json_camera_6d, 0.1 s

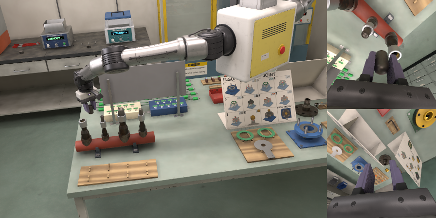R 543 -496 1836, 6 87 50, 35 -48 80, 34. L -369 -5 1619, 7 86 50, -78 36 -51, 26. Base. Camera 1045, -6 -87 -50
{"right": {"position": [0.543, -0.496, 1.836], "rotation": [-0.935, -0.128, 0.330, 0.349, -0.483, 0.803], "gripper": 0.034}, "left": {"position": [-0.369, -0.005, 1.619], "rotation": [0.622, 0.359, -0.696, -0.780, 0.360, -0.512], "gripper": 0.026}, "base": [0.000, 0.000, 0.000]}

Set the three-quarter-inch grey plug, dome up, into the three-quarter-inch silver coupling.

{"right": {"position": [0.543, -0.495, 1.836], "rotation": [-0.935, -0.129, 0.329, 0.349, -0.482, 0.804], "gripper": 0.034}, "left": {"position": [-0.406, 0.008, 1.621], "rotation": [0.623, 0.361, -0.694, -0.780, 0.353, -0.516], "gripper": 0.017}, "base": [0.000, 0.000, 0.000]}
